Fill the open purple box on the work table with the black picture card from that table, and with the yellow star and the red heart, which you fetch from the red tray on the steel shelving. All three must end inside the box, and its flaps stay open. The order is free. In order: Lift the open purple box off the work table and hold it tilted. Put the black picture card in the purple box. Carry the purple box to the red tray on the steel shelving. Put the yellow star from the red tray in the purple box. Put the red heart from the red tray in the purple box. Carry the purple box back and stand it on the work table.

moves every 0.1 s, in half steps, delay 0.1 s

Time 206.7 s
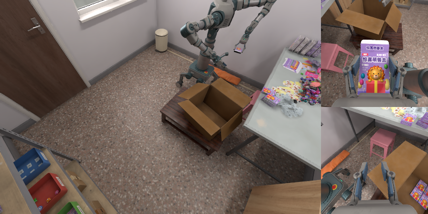C556 R661718517582557494493500400037e556637534 L714714579459564435416500553071e777629661

hold
hold
hold
B501500500
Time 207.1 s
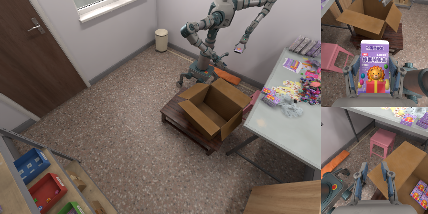C556 R661718517582557494493500400037e556637533 L714714579459564435415500553071e778629661

hold
B502500500
B503500500
hold
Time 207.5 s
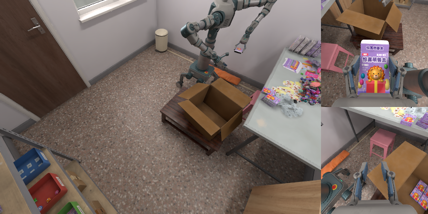C556 R662718516582557494493500400037e556637533 L714714578459564435415500553071e778629660

B503500500
B503500500
B504500500
B504500500
